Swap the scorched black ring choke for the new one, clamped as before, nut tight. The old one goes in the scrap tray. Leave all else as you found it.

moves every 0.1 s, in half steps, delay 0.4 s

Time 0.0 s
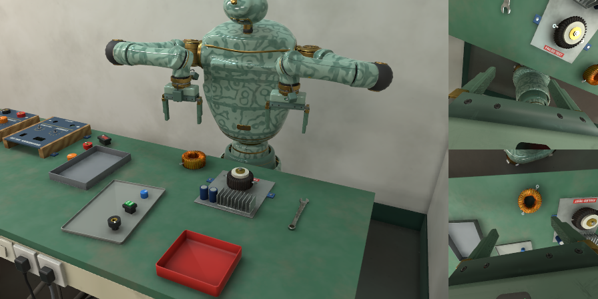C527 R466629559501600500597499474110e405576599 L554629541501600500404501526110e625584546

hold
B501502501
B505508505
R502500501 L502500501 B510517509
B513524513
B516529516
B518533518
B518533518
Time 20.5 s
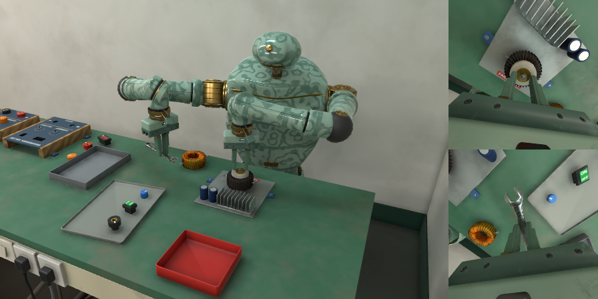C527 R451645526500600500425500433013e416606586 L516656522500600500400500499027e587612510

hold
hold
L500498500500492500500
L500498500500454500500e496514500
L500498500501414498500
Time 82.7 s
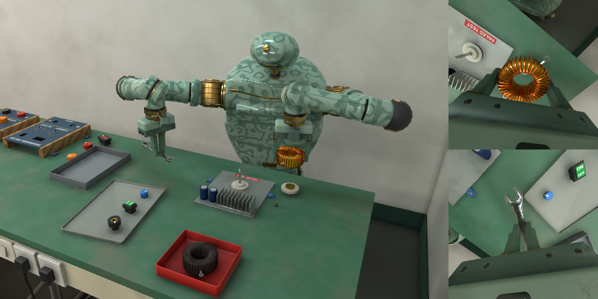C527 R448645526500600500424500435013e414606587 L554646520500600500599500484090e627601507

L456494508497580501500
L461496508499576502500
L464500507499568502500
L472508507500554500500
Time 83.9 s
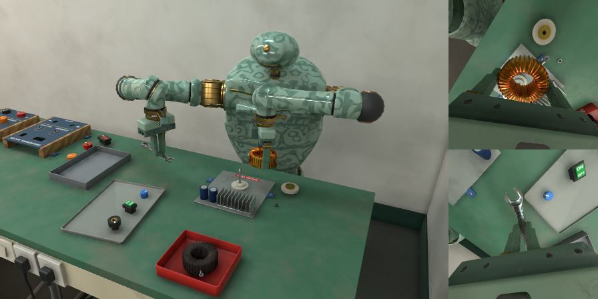C527 R448644526500600500424500435013e414606587 L534649523500600500508500400090e605594507

L461494497
L440496496
L430500494500500500500
L441524494
L460548497
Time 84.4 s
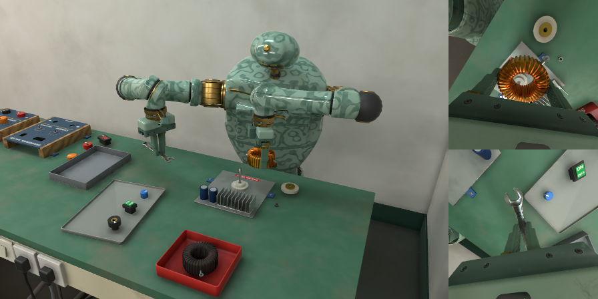C527 R448644526500600500424500435013e414606588 L531649523500600500508500400090e604594507

L480556500500500500500
L493552501
L501538503
L502526501
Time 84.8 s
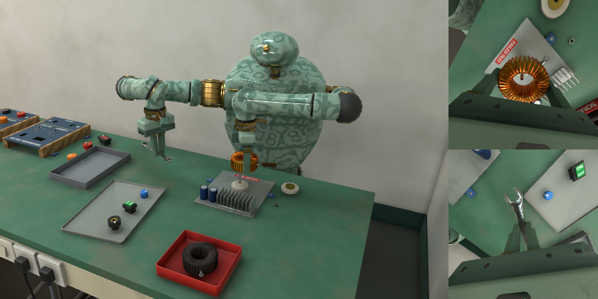C527 R448645526500600500424500435013e414606588 L517655521500600500509500400090e589598509

L502518501
L501514503
L501506503
hold
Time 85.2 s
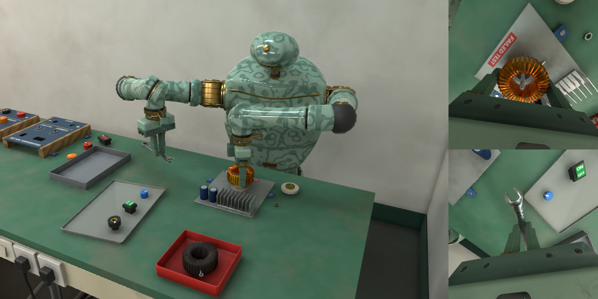C527 R448645526500600500424500435013e414606587 L516665521500600500508500400090e588603508

hold
hold
L501498503498500499520
hold
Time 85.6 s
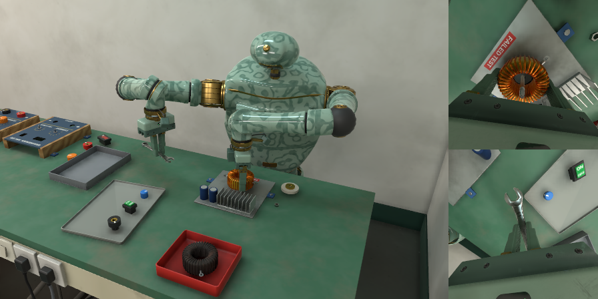C527 R448644526500600500424500435013e414606588 L516668521500600500508500400090e587606508

L502500501500500500500
hold
L502488501
L501466503
L504442502e505476503
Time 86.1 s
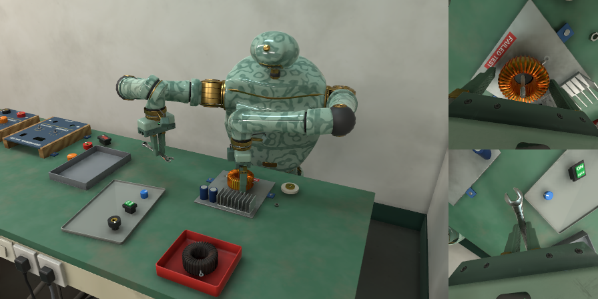C527 R448644526500600500424500435013e414606588 L516668521501600500508500400110e587605508

L508422502e511462505
L531424499500500500490e532456502
L563442497e563460497
L588466495500500500490e587476492
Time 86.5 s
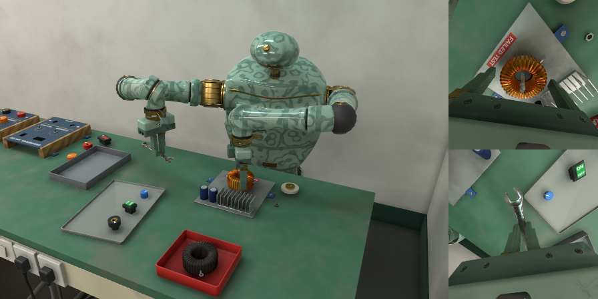C527 R448644526500600500424500435013e414606587 L516663521500600500508500400110e588603508

L598484493e596494492
L602498495501500498490
L602506495501500498500
L594522493501500498494
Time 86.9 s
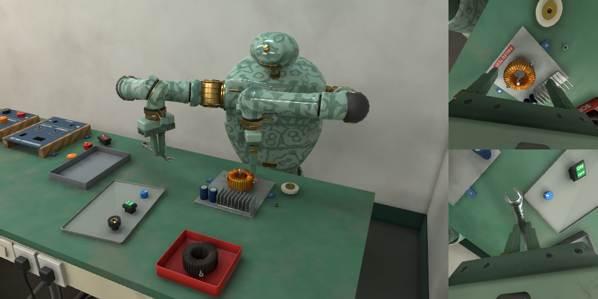C527 R448645526500600500424500435013e414606587 L526649520500600500509500400090e595595508

L578548494
L552562498
L525558498
L509540500
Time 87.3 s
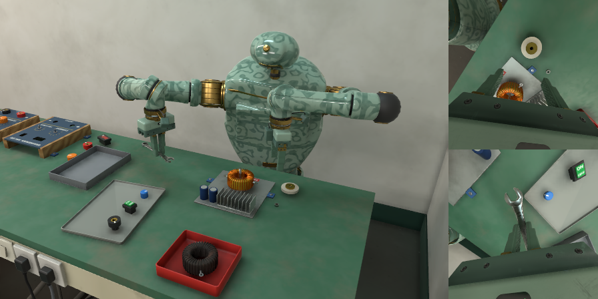C527 R448644526500600500424500435013e414606588 L548649518500600500509500400073e617595507

L504518502
hold
hold
L501514498497498501500
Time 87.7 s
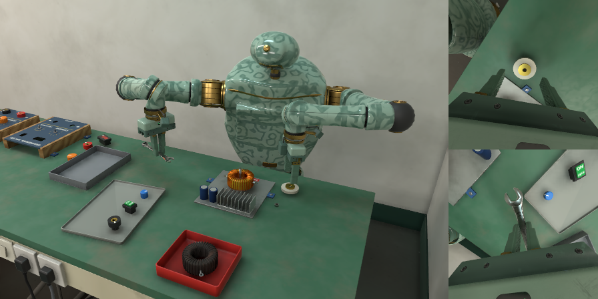C527 R448644526500600500424500435013e414606588 L557661518500600501508501400074e629602507

L500528496
L500532496
L501528498
L500522500
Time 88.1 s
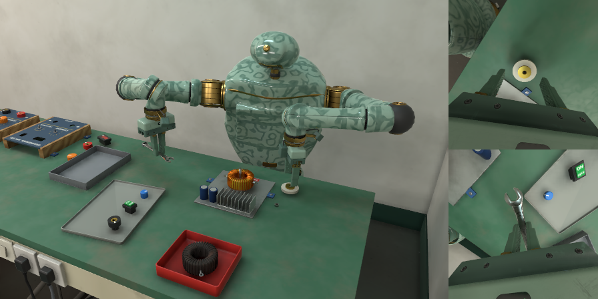C527 R448644526500600500424500435013e414606587 L557664517500600500509500400074e629604507

L499516502
L499508502
hold
L502498501
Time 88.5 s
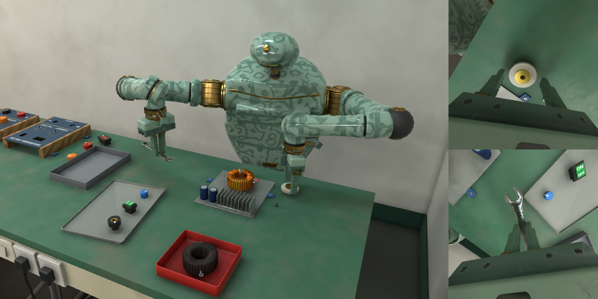C527 R448644526500600500424500435013e414606587 L558670517500600499509499400074e629607507

L502498501500500500460
L500498500500500500460
L500498500500500500460
L501498503500500500490
L501498503500500500490
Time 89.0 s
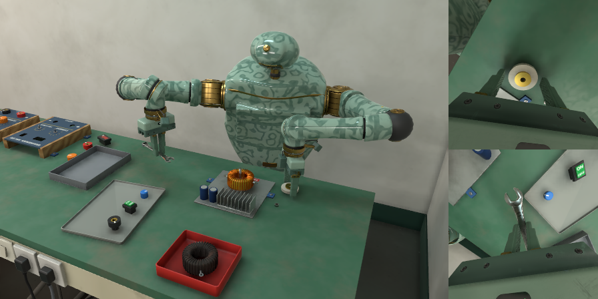C527 R448644526500600500424500435013e414606587 L557671517500600499509499400074e629608506

L500498500500500500490
hold
hold
hold
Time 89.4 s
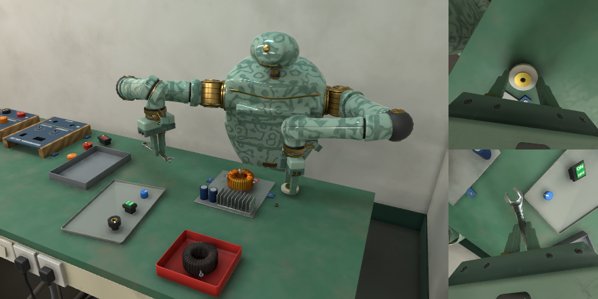C527 R448644526500600500424500435013e414606587 L557671517500600500509500400055e629608506

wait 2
L501484503
L499468502
L498454504
L496444503
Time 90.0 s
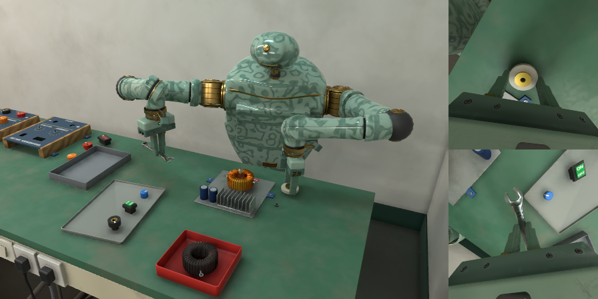C527 R448644526500600500424500435013e414606587 L557671517500600500509500400055e629608506

L489438504
L484436506
L475438506
L466444506
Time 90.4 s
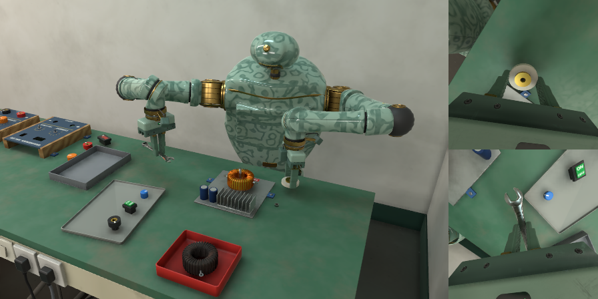C527 R448644526500600500424500435013e414606587 L557664517500600500509500400055e629605507

L456456510
L447468510
L439480511
L437490512
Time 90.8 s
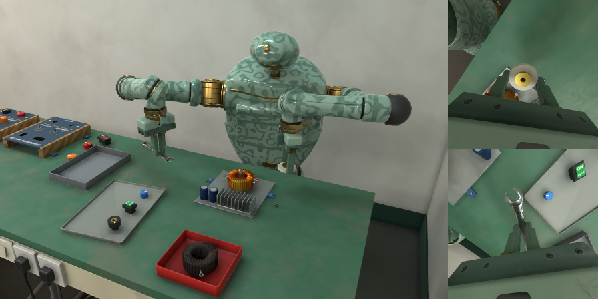C527 R448644526500600500424500435013e414606587 L553650518500600500509500400055e626597508

L435498512
L438506511
L452516508
L471522506
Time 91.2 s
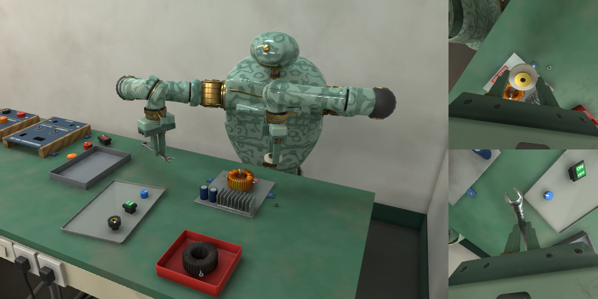C527 R448644526500600500424500435013e414606587 L540644520501600500509499400055e614592508

L488516503
hold
L499498502
hold
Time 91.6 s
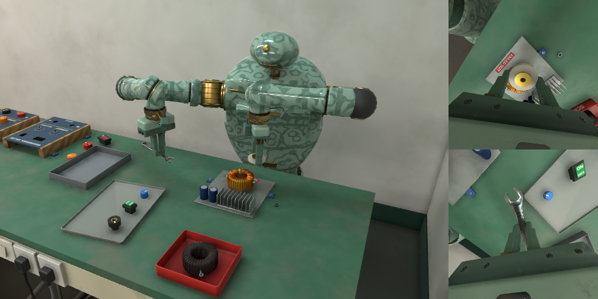C527 R448644526500600500424500435013e414606587 L528647522501600499509499400055e600592508

hold
L489500499502502501500
L472500498
L459500498
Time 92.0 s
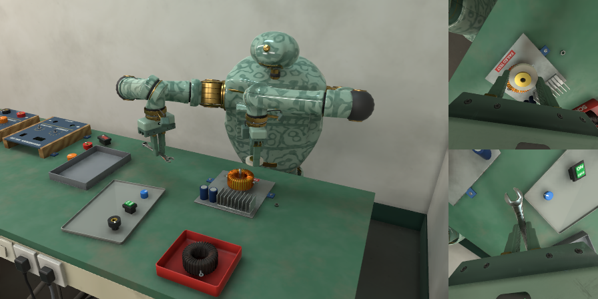C527 R448644526500600500424500435013e414606587 L527648522500600499509499400055e599594508

L453500498
L463506498
L478514499
L493510501
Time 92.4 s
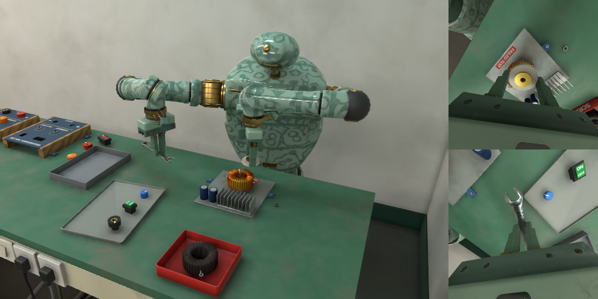C527 R448644526500600500424500435013e414606587 L523649522500600500509500400055e596594508

L499502502
hold
hold
L500502500
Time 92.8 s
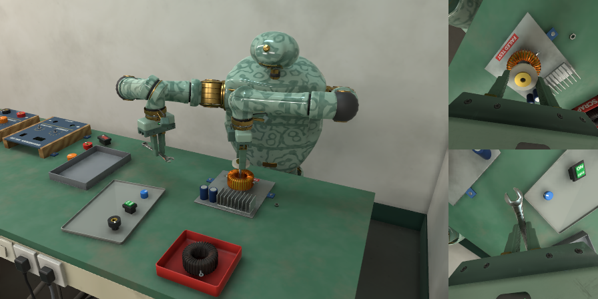C527 R448644526500600500424500435013e414606587 L516651521500600500509500400055e588595510

L500508500
L499512502
L499514502
L500518500
L502522501
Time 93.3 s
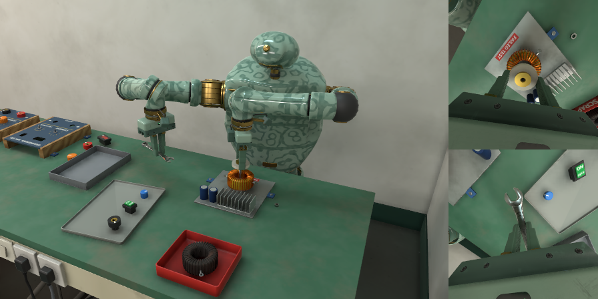C527 R448644526500600500424500435013e414606587 L516651521500600500509500400055e588595509

L501522503
L499520502
L500512500
L502502501
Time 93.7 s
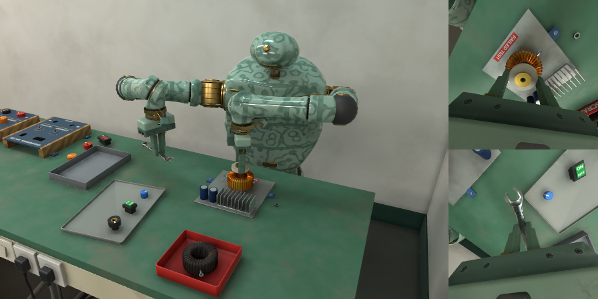C527 R448644526500600500424500435013e414606587 L516655521500600500509500400055e588598509

hold
hold
L500498500502500501518
hold
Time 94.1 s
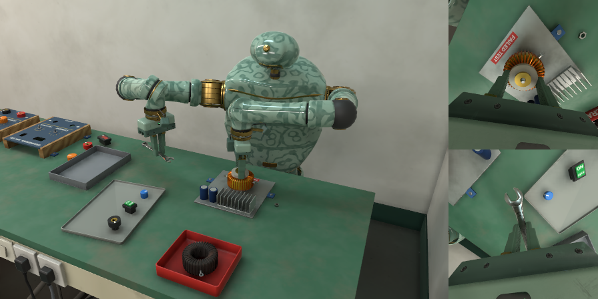C527 R448644526500600500424500435013e414606587 L516659521500600500508500400055e588600508

hold
hold
L501496503
L501480503
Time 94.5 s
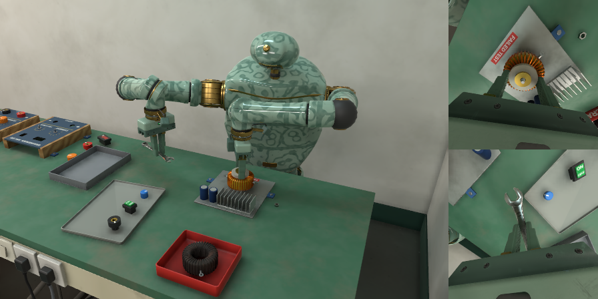C527 R448644526500600500424500435013e414606587 L516659521500600501508501400072e588600508

L503464499498498499494
L517454488500480500500
L532456473500458500491
L547470460500438500500
L557484454500426500491
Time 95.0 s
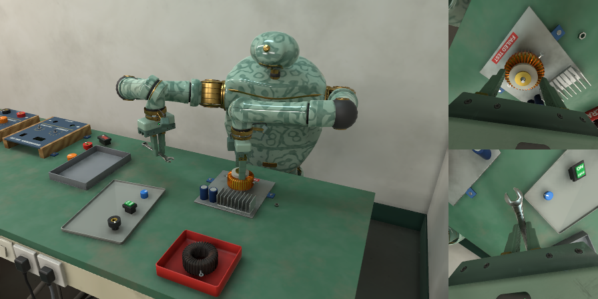C527 R448644526500600500424500435013e414606587 L516658521500600501508501400073e588599508

L561494449501420498500e561514489
L561500449501418498490
L559512448501418498500
L559526450501422498495
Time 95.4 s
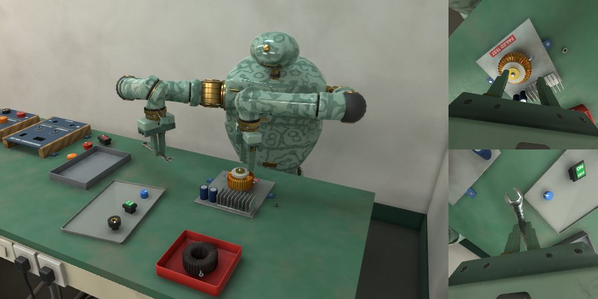C527 R448644526500600500424500435013e414606587 L522649515499600500537500407058e595595508

L551546458501434498500
L539560469500450500500
L521558483500470500500
L510548493500486500500
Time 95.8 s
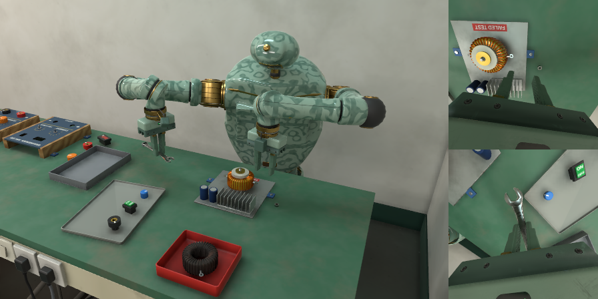C527 R448644526500600500424500435013e414606588 L535649504499600500584501446039e608599506

L503524499
hold
L500498500
hold
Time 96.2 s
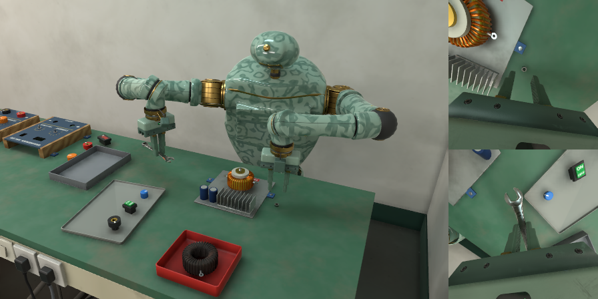C527 R448644526500600500424500435013e414606588 L544661497499600501598501482034e616608504

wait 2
L500514500498500499500
L500528500
L500532500
L500528500
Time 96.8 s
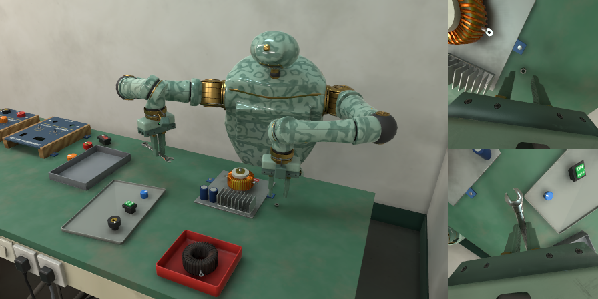C527 R448644526500600500424500435013e414606588 L544665496499600501599501484034e617610504

L500520500498500499500
L501516503
L501508503
hold
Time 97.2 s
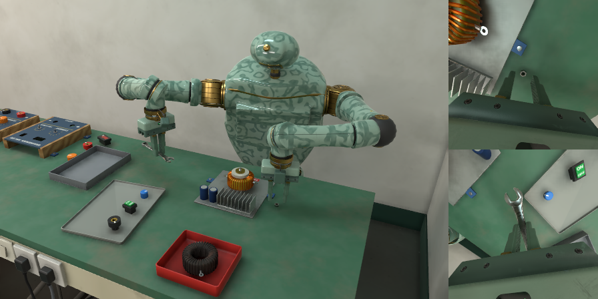C527 R448644526500600500424500435013e414606588 L544670496500600500599500484034e617613504

hold
L500498500500500500466
hold
hold
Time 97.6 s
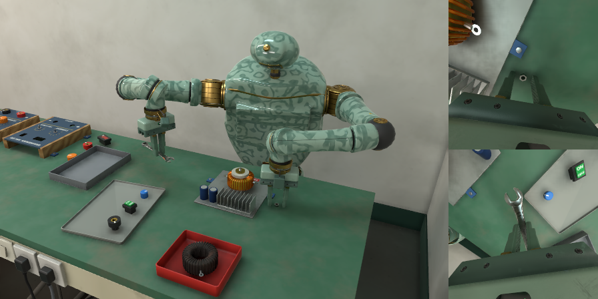C527 R448644526500600500424500435013e414606588 L544674496500600499599500484034e616615504

hold
hold
hold
L499478502
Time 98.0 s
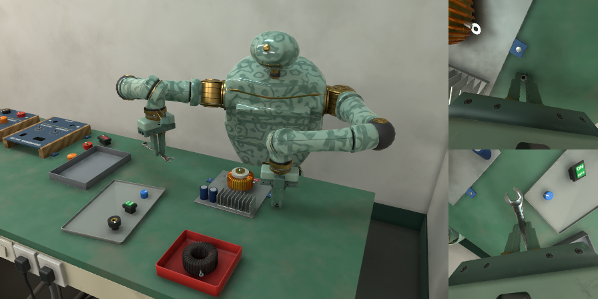C527 R448644526500600500424500435013e414606588 L544674496500600500599500484012e616615504

L498456504500496500500
L491434509500488500500
L482420514500478500500
L467416524502454501500
L451422534502432501500
L439444540501422498500
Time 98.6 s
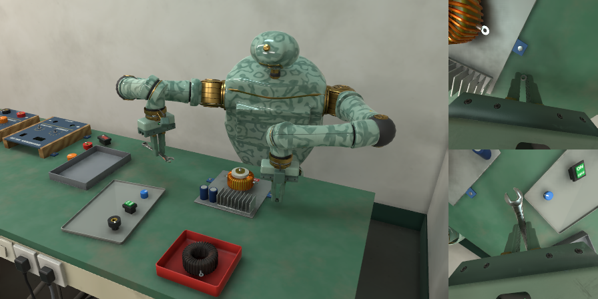C527 R448644526500600500424500435013e414606588 L543667496500600499599500486012e616612504

L437468541501418498500
L437484541502416501500
L438492542502416501500
L438498542500414500500e431524510
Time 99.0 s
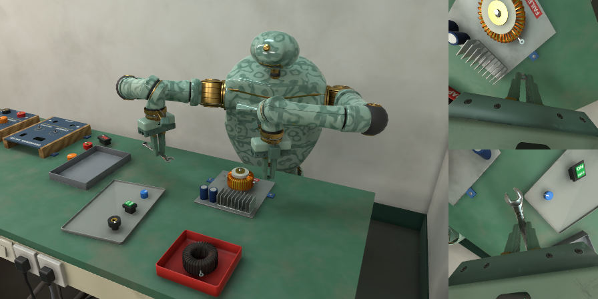C527 R448644526500600500424500435013e414606588 L535650502500600499597500526012e609603505

L437500541500416500500
L441504536500422500500
L449508534500430500500
L460518528499444502500
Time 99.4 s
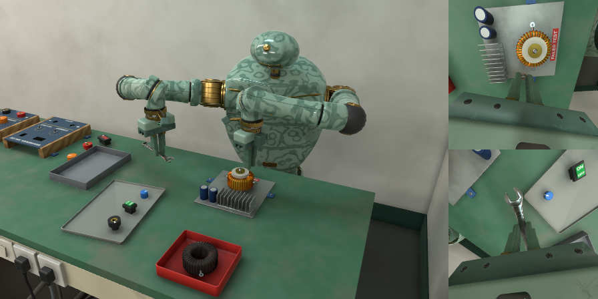C527 R448644526500600500424500435013e414606587 L521647511501600500561500579012e594603506

L474522519499462502500
L487514509502482501500
L496502505500494500500
hold
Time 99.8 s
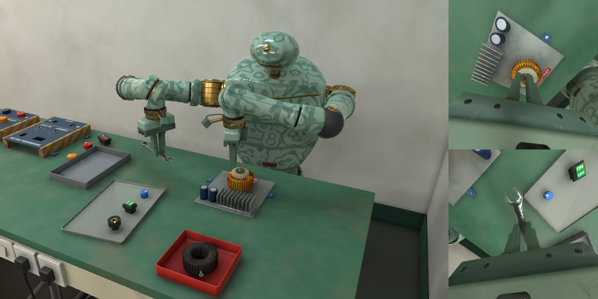C527 R448644526500600500424500435013e414606587 L508648519501600500509500600012e580608510

hold
L515500500
L530500501
L541500502502500501500
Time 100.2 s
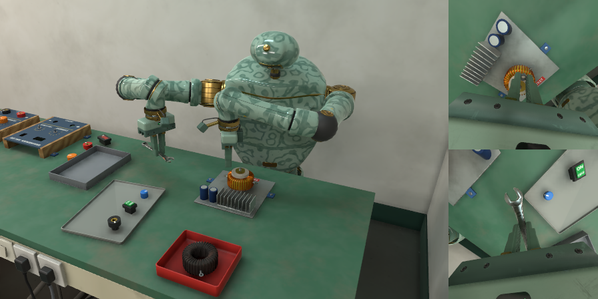C527 R448644526500600500424500435013e414606588 L506651521500600500496501600012e576611511

L543502502502500501500
L532508502
L519512502
L508508502
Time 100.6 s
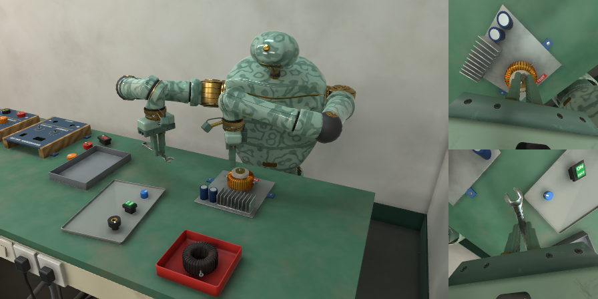C527 R448644526500600500424500435013e414606588 L510651521500600499496501600012e579612510

hold
hold
hold
L501502503
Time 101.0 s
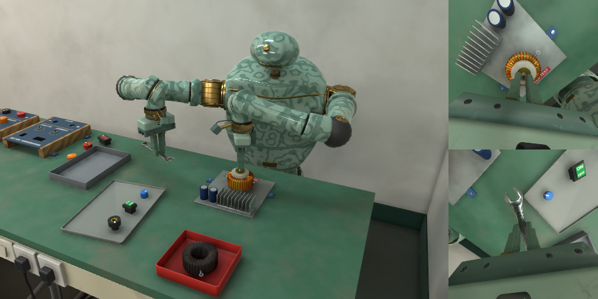C527 R448644526500600500424500435013e414606588 L516653521500600500497500600012e586614507

L501504503
L500506500
L500506500
hold
hold
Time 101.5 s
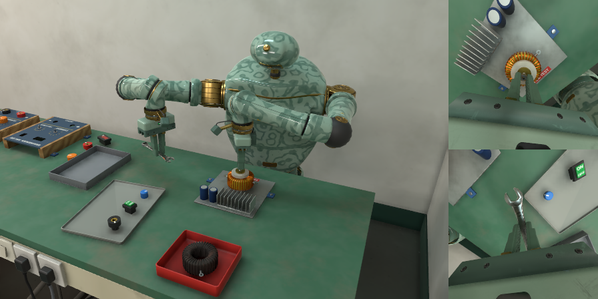C527 R448644526500600500424500435013e414606588 L516654521500600500497500600012e586615507

hold
L499502497497544501500
L499502497497588501500
L498502499497602501500
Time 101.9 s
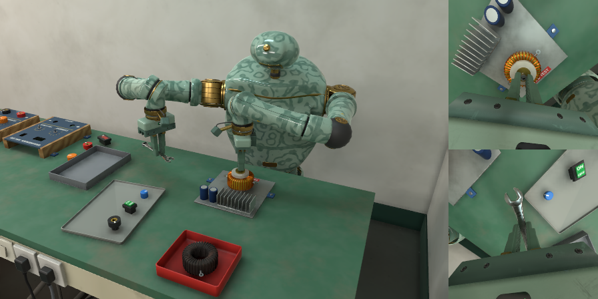C527 R448644526500600500424500435013e414606588 L516655521500600501497499600012e586615507

L500500500497604501500
L500500500499606502500
L500500500499604502500e504484500
L499500502497604501500
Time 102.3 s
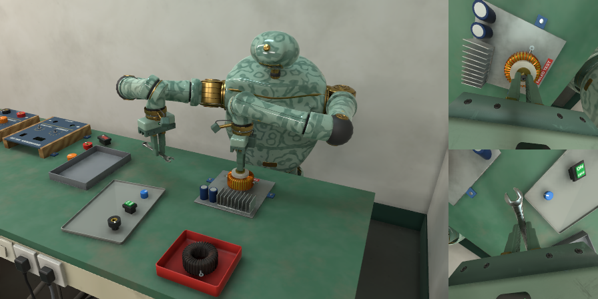C527 R448644526500600500424500435013e414606588 L516655521500600501538499593012e586613507

L499500502497602501500
L501500503497602501500
L501500503499604502500
L501500503499604502500
